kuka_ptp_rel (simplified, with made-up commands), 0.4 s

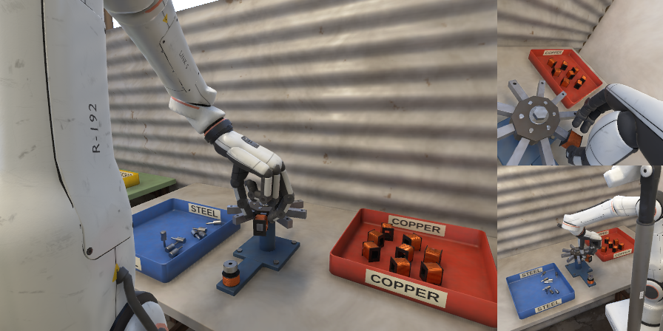R joints -40 2 115 -64 88 89, 482 175 157, 1 0 -100, 50 -86 1, 35, tips 22 38 177, 34 95 178, 10 95 178, -14 57 93, -31 55 85. Torso joints 519. Base. Camera 33 -207 414, 71 66 -24, 67 -74 -3

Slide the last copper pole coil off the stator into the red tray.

PTP_REL {A1 0.05, A2 0.43, A3 0.65, A4 0.22, A5 -1.12, A6 1.10}
GRIP(35.2)
